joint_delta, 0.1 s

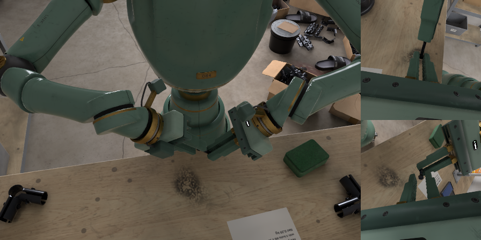R joints 69 47 -61 108 125 -79 -90, 453 -94 166, -1 70 -71, 26 69 68, 19. L joints 74 28 -76 102 -106 60 -41, 453 -54 136, 1 -75 -66, -100 -1 -1, 8. Torso joints 365. Camera 832 -185 759, -61 10 -79, 16 99 -1

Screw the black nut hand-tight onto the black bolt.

R460484554503484461233500 L500500500500500500500492
